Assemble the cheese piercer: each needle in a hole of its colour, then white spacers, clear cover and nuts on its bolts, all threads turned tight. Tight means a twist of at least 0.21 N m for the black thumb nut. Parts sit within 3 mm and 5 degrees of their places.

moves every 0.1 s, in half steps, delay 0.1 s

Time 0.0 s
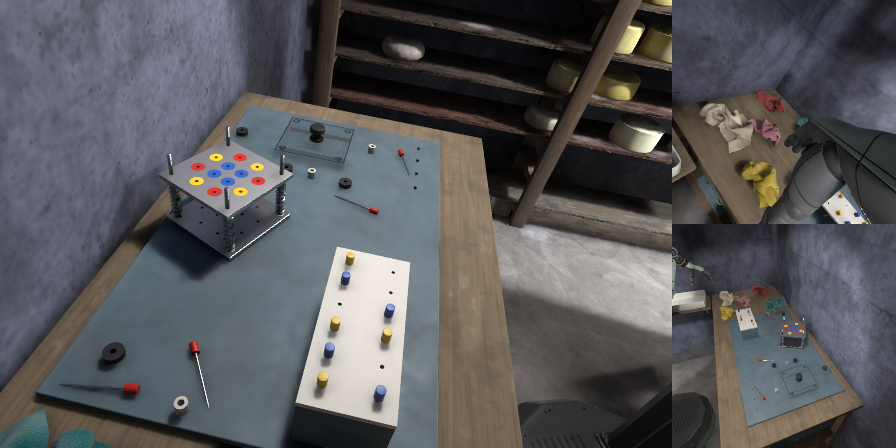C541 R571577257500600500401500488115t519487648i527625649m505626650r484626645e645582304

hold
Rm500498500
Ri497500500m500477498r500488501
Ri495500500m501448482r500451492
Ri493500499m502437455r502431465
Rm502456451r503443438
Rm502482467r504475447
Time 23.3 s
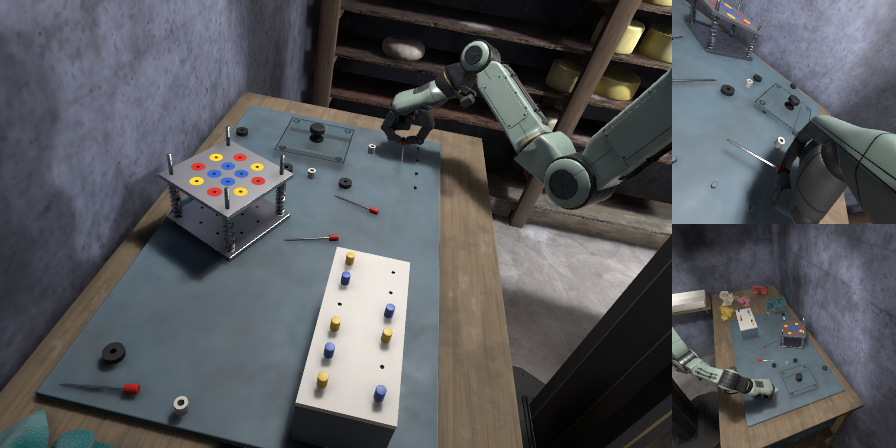C541 R561642495500600500404500527001t522541628i525568631m508553578r486551569e629609419

R499496498500536500500
R499496498500538500500
R497496500502538499500
R499498498502536499500
R499498498500536500500
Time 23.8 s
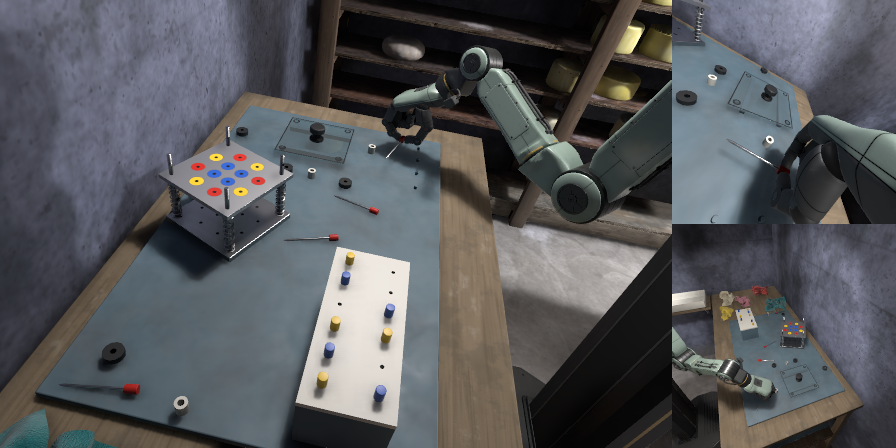C541 R561641495500600499420500560001t522541628i525568631m508553578r486551569e631611412

R499498498500536500500
R497498500502536499500
R499500498502536499500
R499500498500538500500
R498500497500538500500
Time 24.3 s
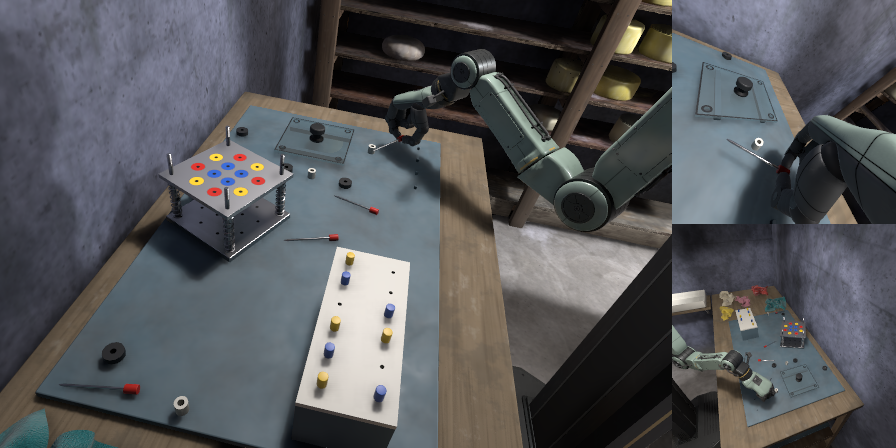C541 R561640495500600500445500584001t522541628i525568631m508553578r486551569e631612408

R496500498500536500500
R497500500500536500500
R500502500502536499500
R499502498500536497500
R499502498500538500500
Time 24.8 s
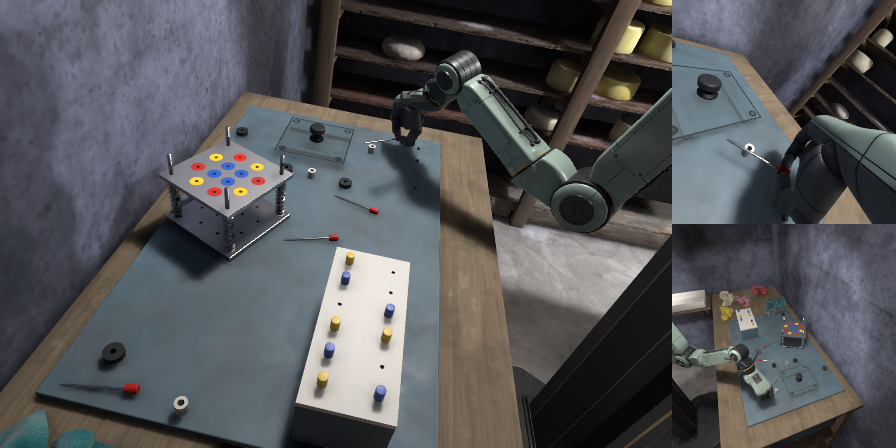C541 R560641495500600500479500598001t523541628i525568631m508553578r486551569e628611408

R497502500500538500500
R496504498499536498500
R499504498499536498500
R499504498500536500500
R499506498500536500500
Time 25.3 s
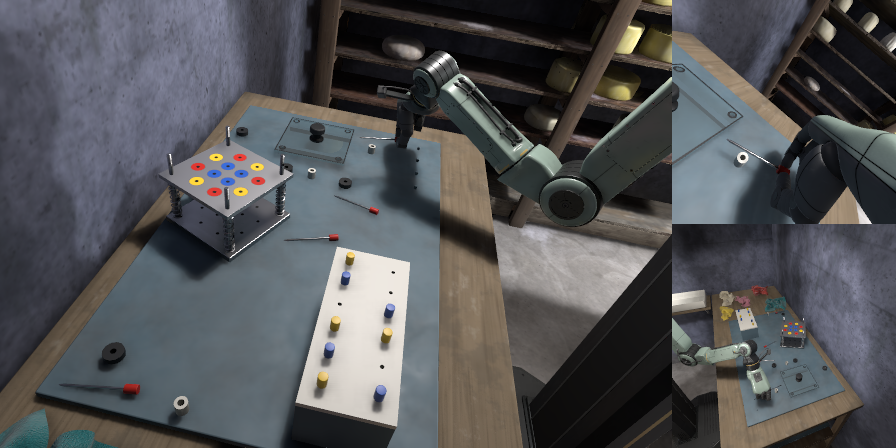C541 R560641494500600500515500599001t523541628i525568631m508553578r486551569e622610410

R499506498500536500500
R500508500499538498500
R497508500499538498500
R497510500500536500500
R500512500502534499500
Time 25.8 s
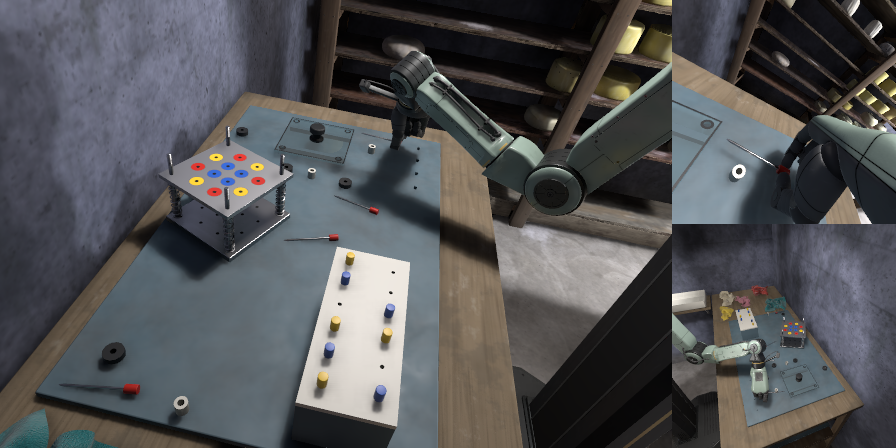C541 R559644494500600500549500587001t522541628i525568631m508553578r486551569e614607414

R500514500499530498500
R500516500499518498500
R500520500500506500500
R500522500
R502518499
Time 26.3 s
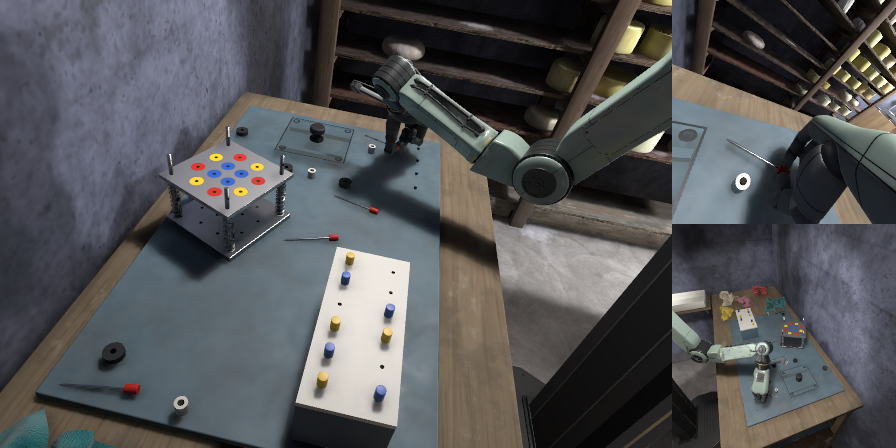C541 R559648494500600500567500574001t523541628i525568631m508553578r486551569e610605417

R500510500
hold
hold
hold
Rt501502499i500498499
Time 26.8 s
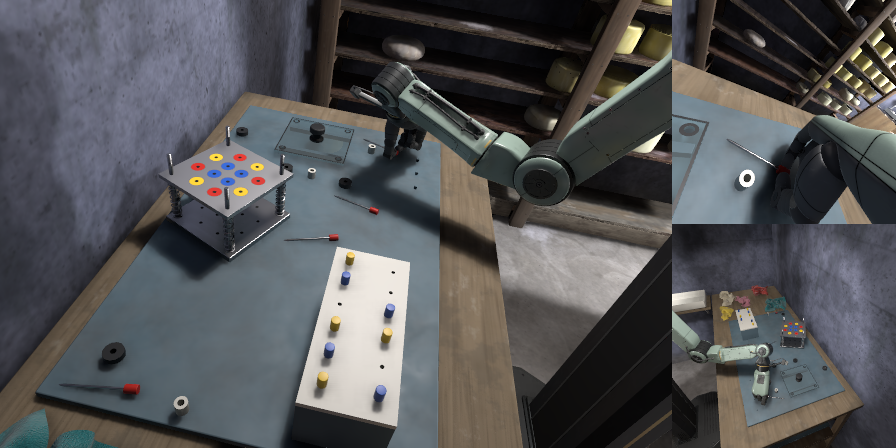C541 R559651494500600500567500575001t523541628i525568631m508553578r486551569e610605417

Rt500501500i500499500
Rt500499500i500501500
hold
Rt500499500i500501500
Rt500499500i500501500
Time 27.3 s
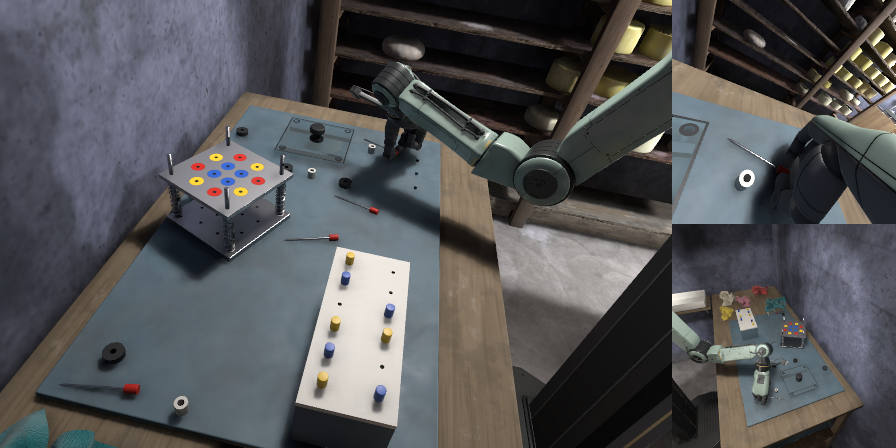C541 R559651494500600500567500575003t522539629i525569631m508553578r486551569e610605417

Rt500495500i500504499
Rt500495500i499508500m500499505r500499504
Rt500497500m500500507r500499506
Rm500500507r500498508
Rt500501500m500500506r500499506
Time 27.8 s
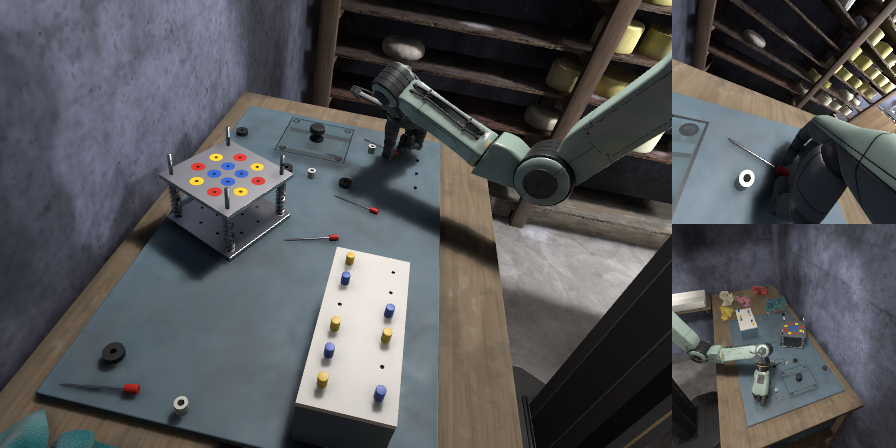C541 R559651494500600500567500575011t522535628i524577631m508553584r486549574e610605417

Rm500499504
Rm500500503r500500502
hold
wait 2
R500494500
R500484500
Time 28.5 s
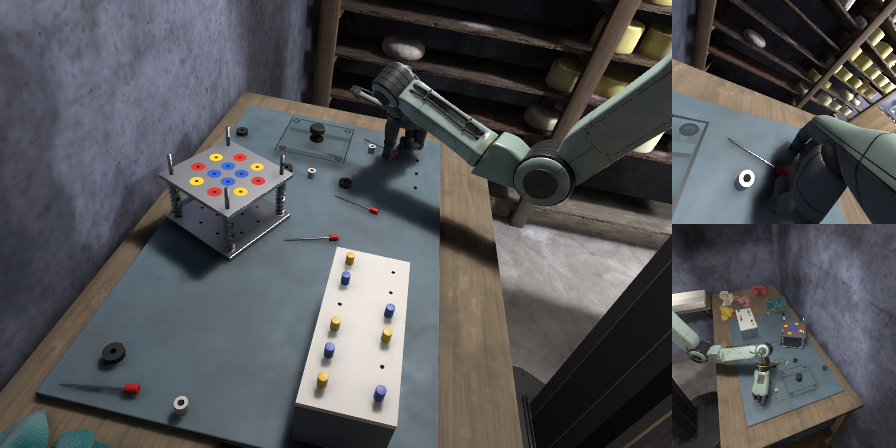C541 R559651494500600500567500575010t522536628i524577631m508553589r486548579e610605417

R500474500
R500468500
R500466500
R502468499
R500476497
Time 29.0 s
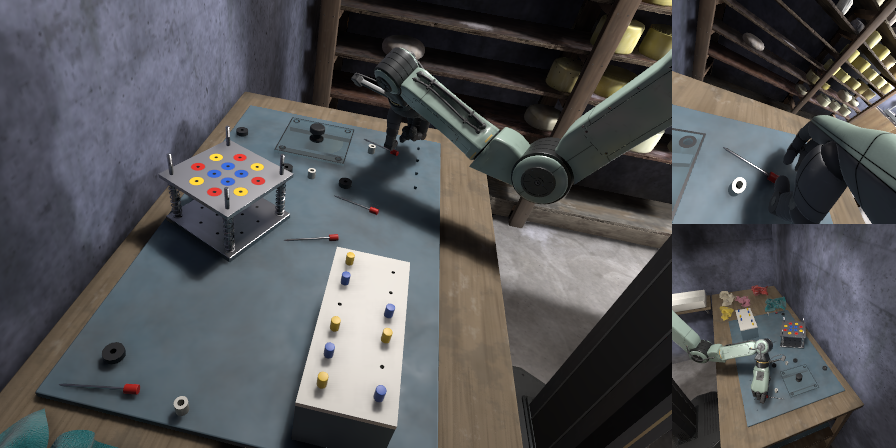C541 R559643494500600500567500575010t522536628i524577631m508553589r486548579e609604418

R499490498
R500498500
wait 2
Rt500499501i500500501
Rt501495506i498508509
Rt500482518i496525518
Rt501463519i496535516
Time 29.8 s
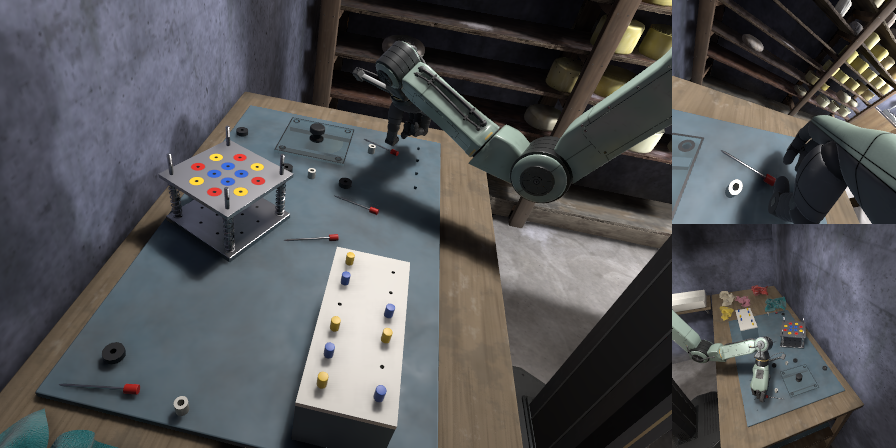C541 R559640494500600500567500575013t523534631i523580635m508553589r486548579e609604418

Rt498461511i499534506
Rt497472501i500518500
Ri501509498
hold
hold
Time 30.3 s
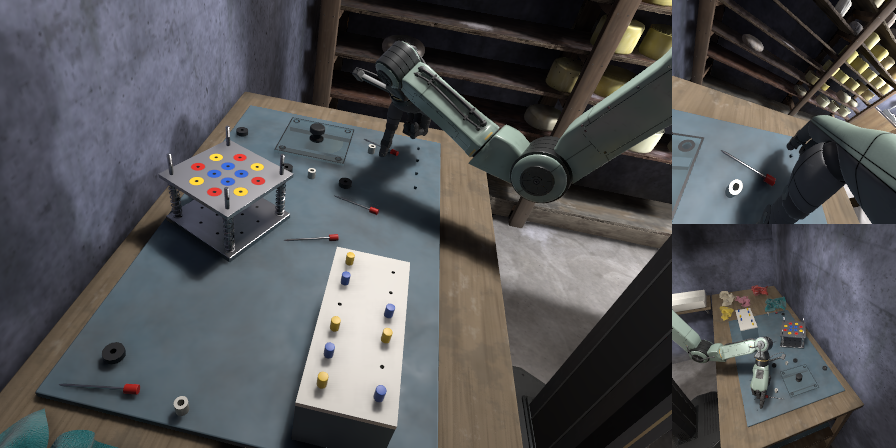C541 R559640494500600500567500575080t520488648i520623649m508553589r486548579e609604418

R499486498496494498500t499502500i499494501
R496474495492488499500t499506501i499490501
R494476492486480498500t500509501i500488501
R492482489480472497500t500510500i500490500
R490488487478468497500t500510500i500490500
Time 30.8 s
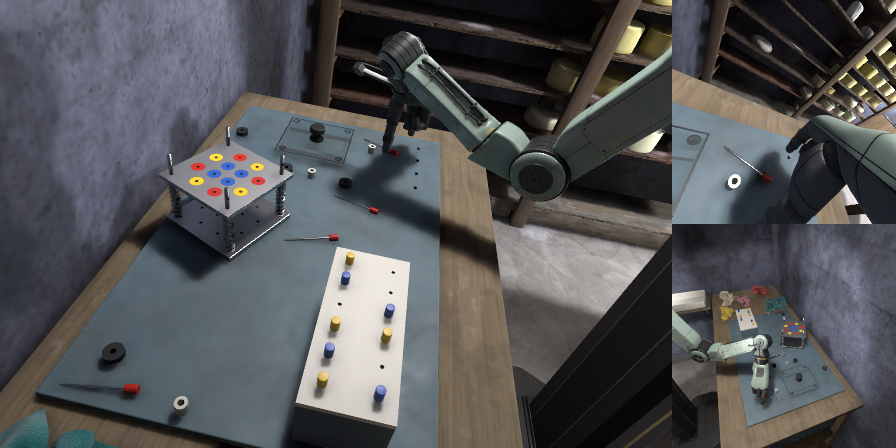C541 R559637492501600494559504580070t520494649i519614650m508553589r486548579e608604419

R490492483480468497500t500510500i500490500
R489498478480468497500t500510500i500490500
R489500476480468497500t500511500i500490500
R489500476482468499500t500511500i500490500
R489502476483466500500t500511500i500489500
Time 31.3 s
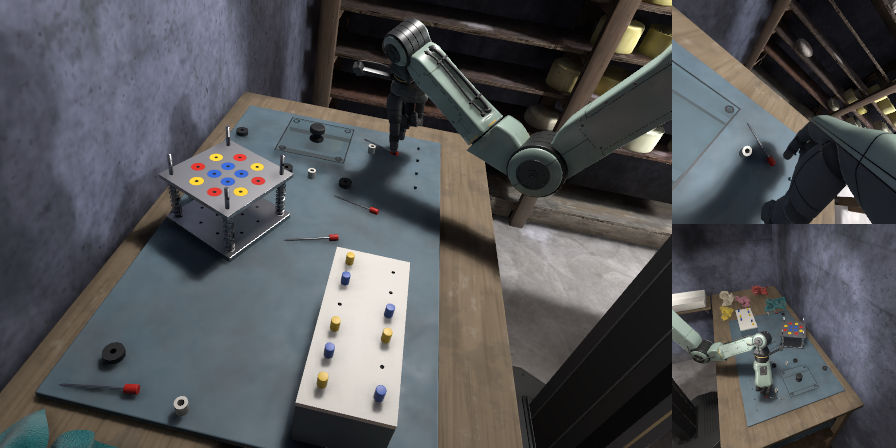C541 R556635486510597476533519592046t520510649i519597650m508553589r486548579e607603420

R488504474483466500500t500511500i501489500
R488504471483466500500t500510500i501489500
R487504470484466502500t500510500i500495500
R487504470484466502500t500510500i500495500
R490504470484466502500t500500499
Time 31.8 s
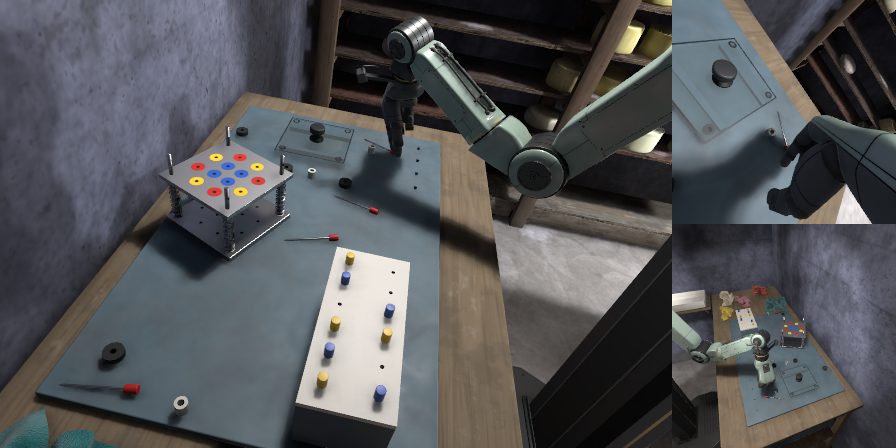C541 R553635478520592466501535594021t520527649i520582650m508553589r486548579e608603420

R490504470485466504500t500503499i501491499m500500497r500500497
R490506467487466502500t500501500i500499500m500500501r500500501
R490506467488466504500m500500501r500500501
R490504467486464505500t500503501
R492504469486464505500t500502500i500497500m500500499
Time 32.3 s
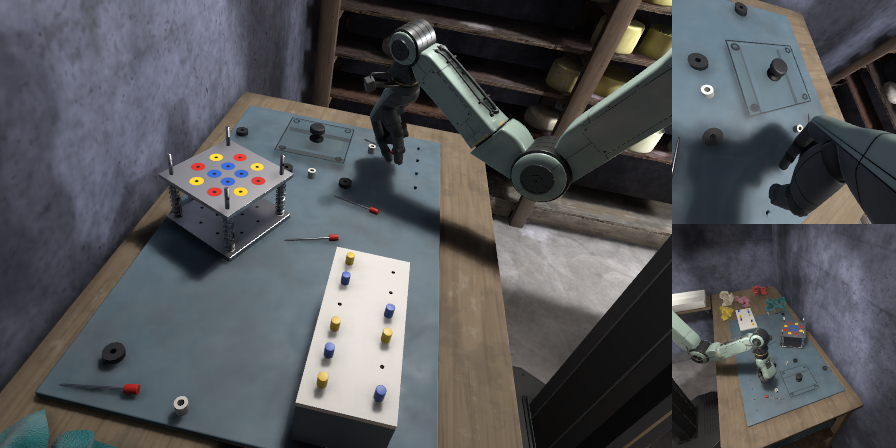C541 R551637469530588462470546584014t520532648i521577650m508553589r486548579e609604418

R492504469489466506500t500501500i500501500m499500500
R492504469489466506500t500501500i500501500
R492504469490464507500m500500501
R493504470490464507500
R493504470490466507500
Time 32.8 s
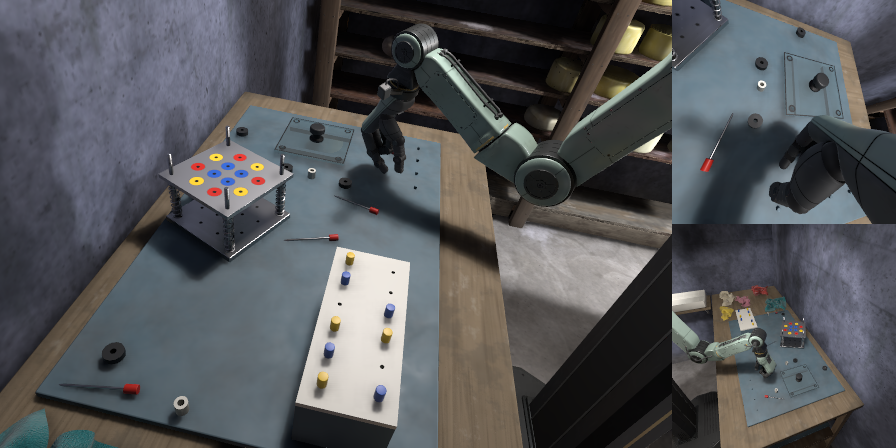C541 R549638461539586466441552563012t520534649i521578650m508553590r486548580e611605417

R493504470490466510500
R493502470490464510500
R494502472493464510500
R492502473494466512500
R492502473494466512500
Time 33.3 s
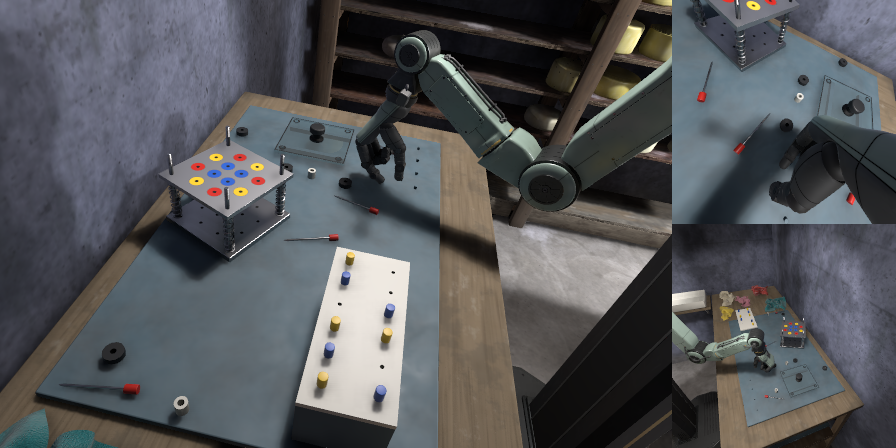C541 R547639453542586473420550534012t520534649i521578650m508553590r486548580e613606415

R491502474494466512500
R491504474494464512500
R491502474495466514500
R490502473495466514500
R489500476496466515500
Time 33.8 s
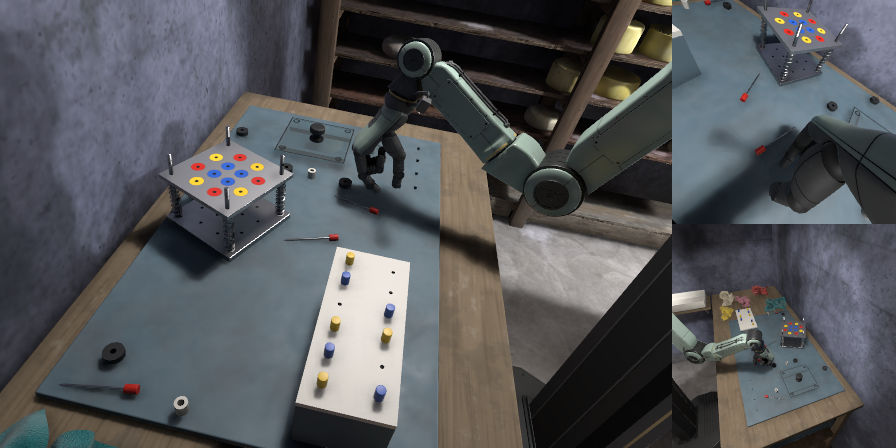C541 R545640446539590483409540502012t520534649i521578650m508553590r486548580e615607413

R489500476496466515500
R489500476498468517500
R488502477498468517500
R488500477498468517500
R485498476499468518500
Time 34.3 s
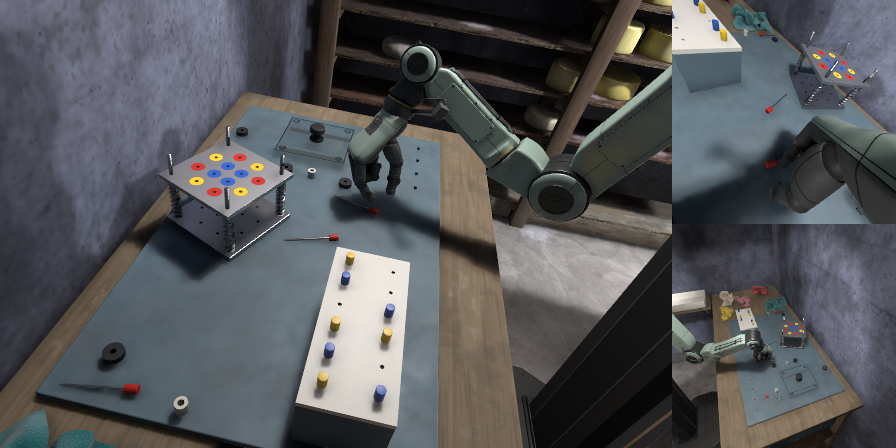C541 R541640439529595493408526471012t520534649i521578650m508553590r486548580e616608411

R485498476498468521500
R485498476498468521500
R485496476500468520500
R485496476501470522500
R485496476501470522500
